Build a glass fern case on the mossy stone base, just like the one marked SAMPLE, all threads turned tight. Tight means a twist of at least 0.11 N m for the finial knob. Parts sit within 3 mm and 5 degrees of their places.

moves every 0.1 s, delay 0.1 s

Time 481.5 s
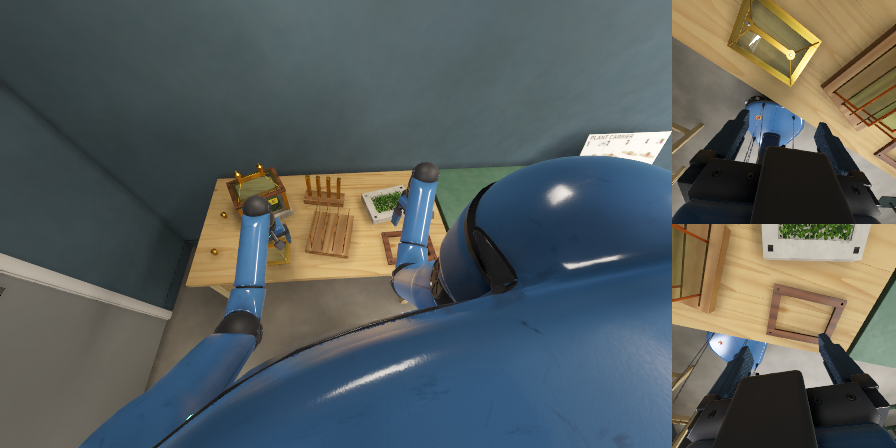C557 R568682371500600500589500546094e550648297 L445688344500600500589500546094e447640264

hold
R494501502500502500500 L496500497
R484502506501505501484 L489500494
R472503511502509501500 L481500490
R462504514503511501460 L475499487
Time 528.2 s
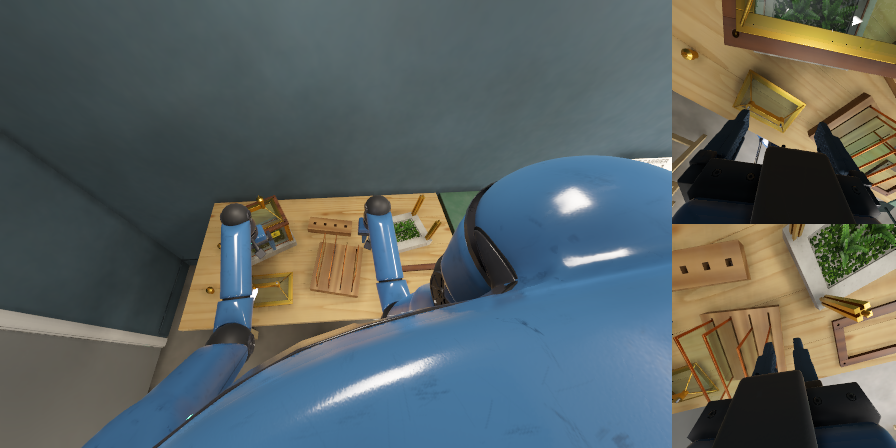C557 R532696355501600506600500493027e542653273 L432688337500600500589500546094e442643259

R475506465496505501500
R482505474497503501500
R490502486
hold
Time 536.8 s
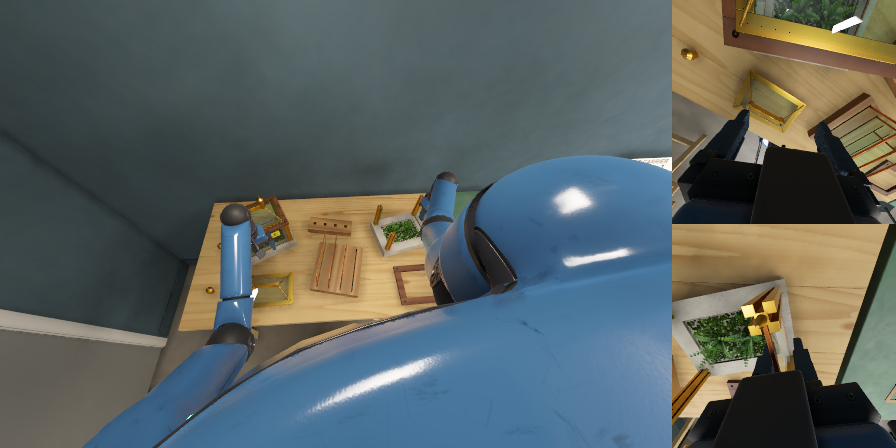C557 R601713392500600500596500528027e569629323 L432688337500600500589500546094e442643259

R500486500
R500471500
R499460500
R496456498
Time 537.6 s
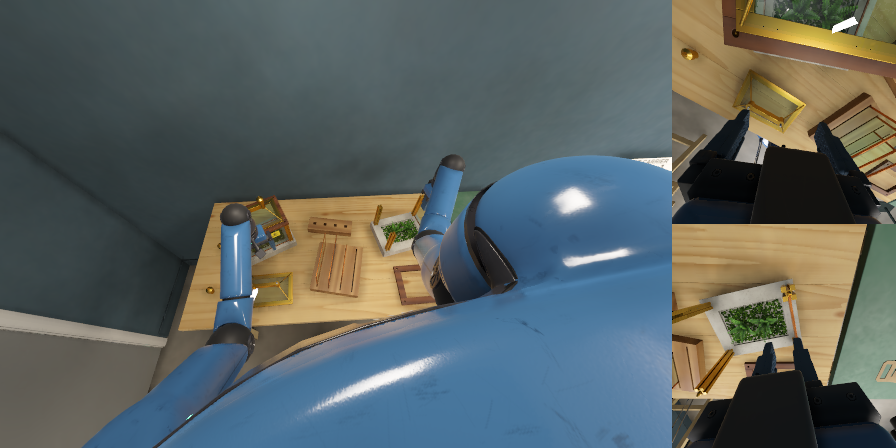C557 R594690391499600503597500525027e564636316 L432688337500600500589500546094e442643259

R451503484502506501500
R448505483503506501500
R447505482503506501500
R448505482503506501500
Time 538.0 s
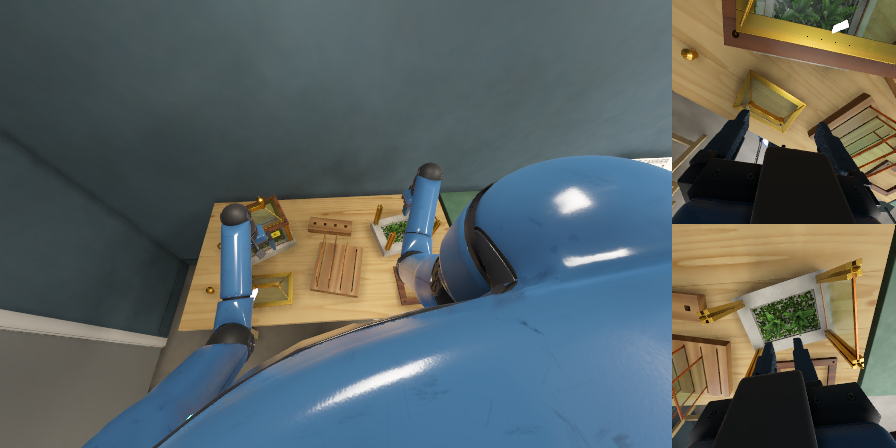C557 R573691383499600507599500516027e554645304 L432688337500600500589500546094e442643258

R449505482503507501500
R450505480503507501500
R453505476504506501500
R456505471504506501500
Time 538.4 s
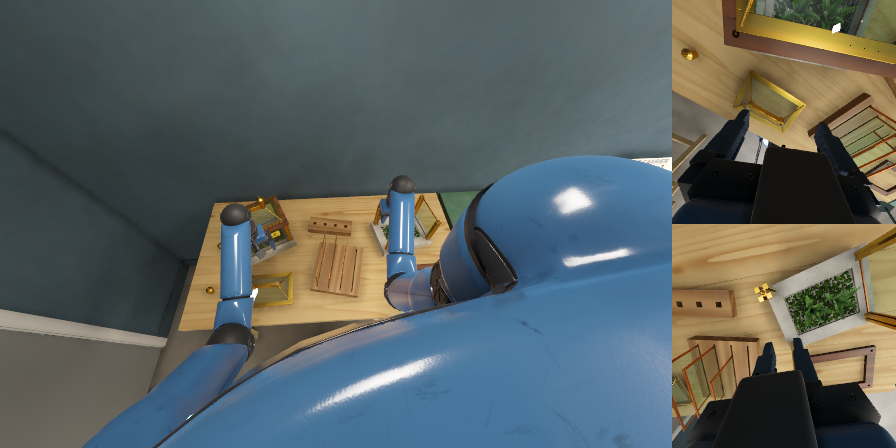C557 R553693376499599512600500507027e545650291 L432688337500600500589500546094e442643259

R458505468503506501500
R458505466503506500500
R459505466503506500500
R459505466503506501500
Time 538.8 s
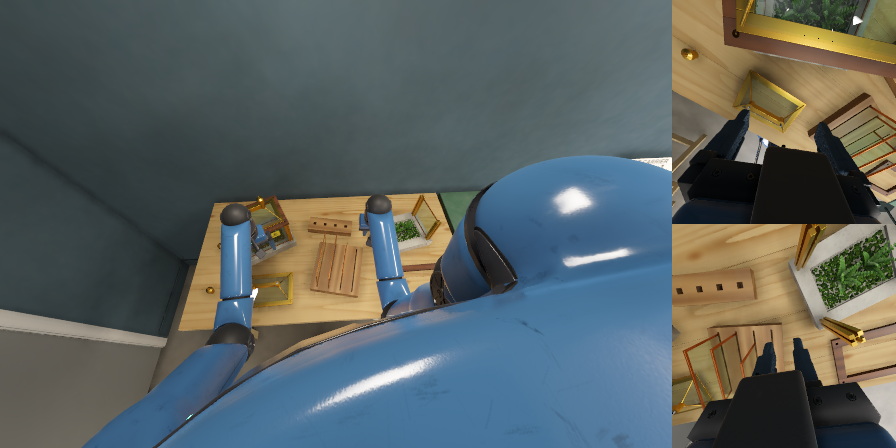C557 R531695360501598518600499497027e542653274 L432688337500600500589500546094e442643259

R459505467504506501500
R461505467503506500500
R468504473502505500500
R476503480502503500500
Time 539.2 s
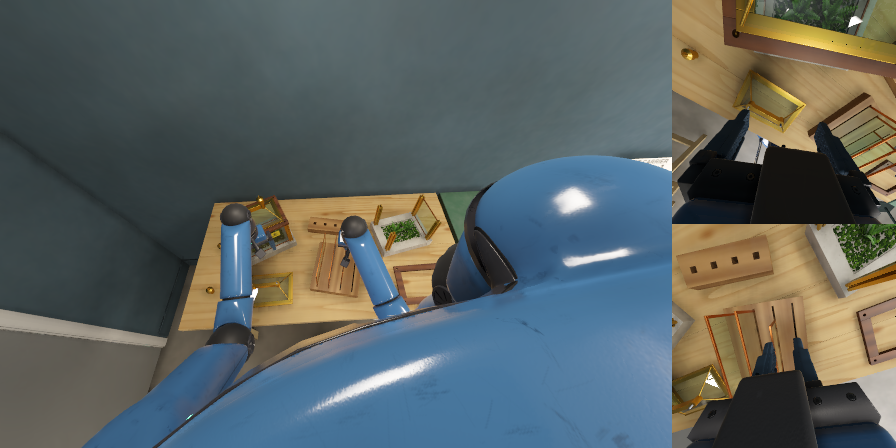C557 R516697347503597523599500488027e545653262 L432688337500600500589500546094e442643259

R487502490
R496501497500500501500
hold
hold
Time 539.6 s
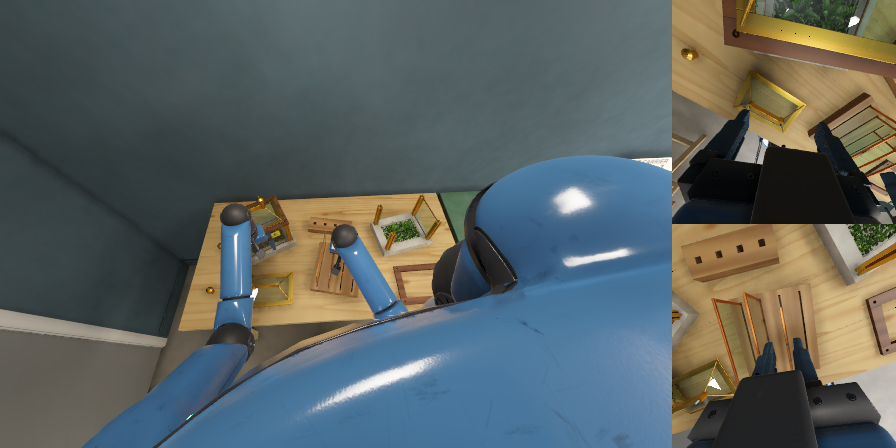C557 R509698342504597524599500485027e548653260 L432688337500600500589500546094e442643259

R500509500
R499519500
R499527499499501500500
R500532499
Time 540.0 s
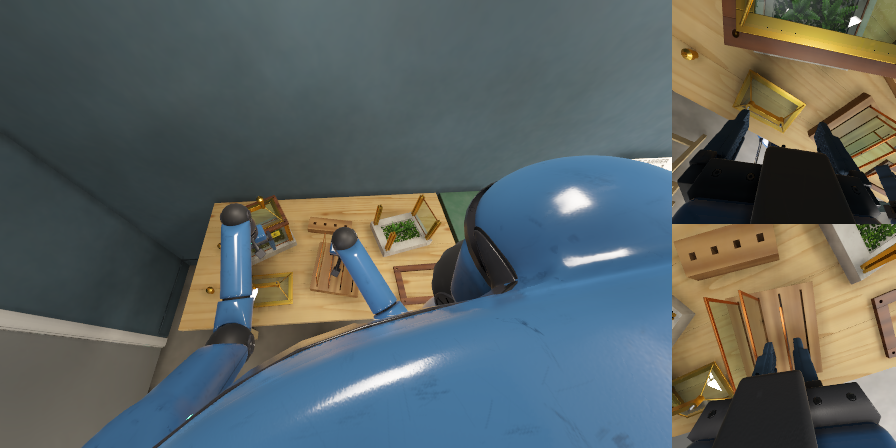C557 R509704342503597524599500485027e548653259 L432688337500600500589500546094e442643259

R500531500
R500527500
R500521500
R500514499
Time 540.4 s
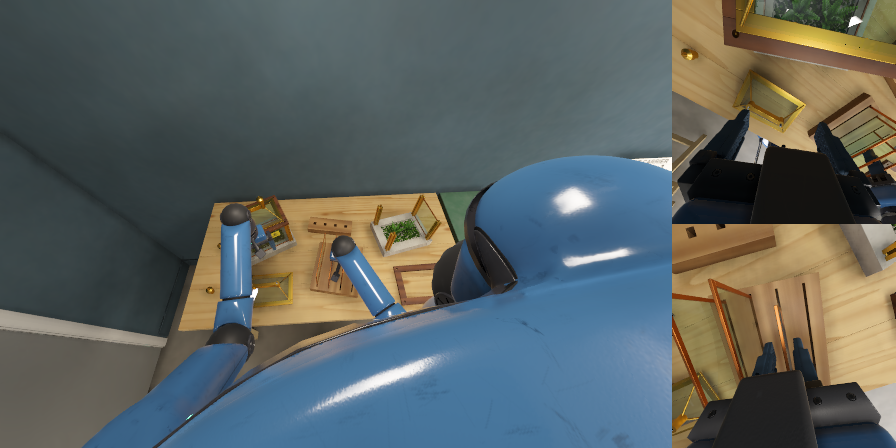C557 R509716342504597523599500484027e548653260 L432688337500600500589500546094e442643258

R500507499
hold
hold
R500499500500500500473
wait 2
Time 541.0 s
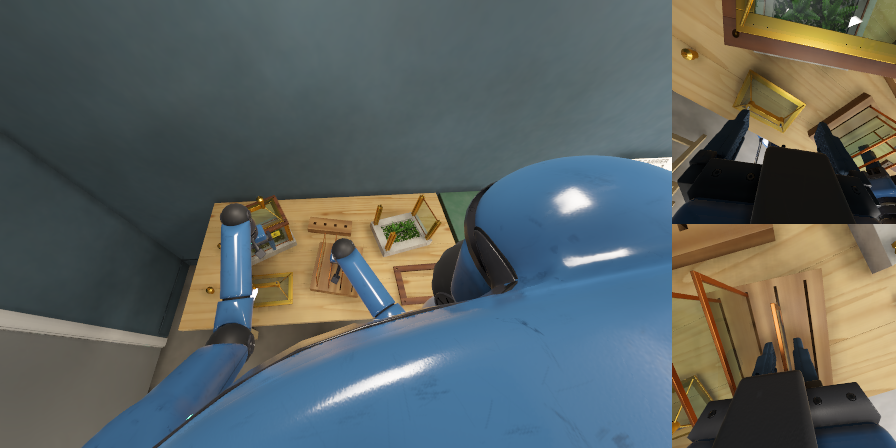C557 R509720342504597523599500484027e548653260 L432688337500600500589500546094e442643259

R500500500
hold
hold
hold
